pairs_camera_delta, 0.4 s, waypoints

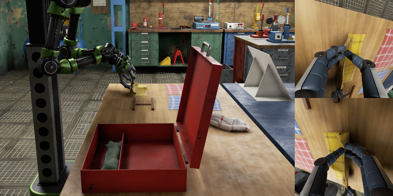R -103 -76 2096, 35 90 26, -94 34 7, 0, tips 0 -7 147, 12 10 147, -12 8 147. L -109 -130 2288, 35 90 27, 94 -34 -7, 0, tips 0 8 145, 12 -5 146, -12 -5 147. Base. Camera 545, 0 -96 -27

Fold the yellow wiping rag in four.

R: position x=-35 y=+21 z=+4 rotation rx=+0.2 ry=+1.8 rz=-6.9 grip=+1 thumb thumb_x=+0 thumb_y=+20 thumb_z=-11 index index_x=+0 index_y=-15 index_z=-7 middle middle_x=+0 middle_y=-15 middle_z=-7 | L: position x=-35 y=+21 z=+4 rotation rx=+0.2 ry=+1.9 rz=-6.5 thumb thumb_x=+0 thumb_y=-16 thumb_z=-8 index index_x=+0 index_y=+12 index_z=-6 middle middle_x=+0 middle_y=+13 middle_z=-6 | base forward=+0 left=+0 turn_left=+0.0
